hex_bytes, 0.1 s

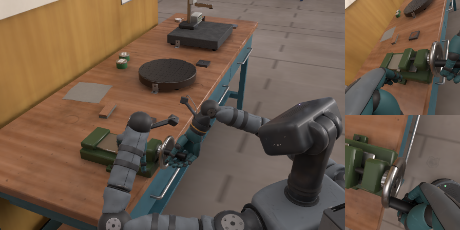R -13 733 902, -73 44 -53, 19 87 46, 0, tips 15 46 120, 23 58 128, 3 47 125, -13 47 122, -27 49 109. L -110 675 840, 0 100 0, 38 0 -93, 96, tips 15 12 123, 21 -106 124, 4 -106 125, -13 -107 122, -28 -104 102. Camera 1711, 0 52 85, 100 0 0

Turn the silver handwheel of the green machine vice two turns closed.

83C81D77C800800800FFF8178947BE7F87A97D58077D67EC8008008008008008007FF800800800800800000800800800800800800800800800800800800800800800
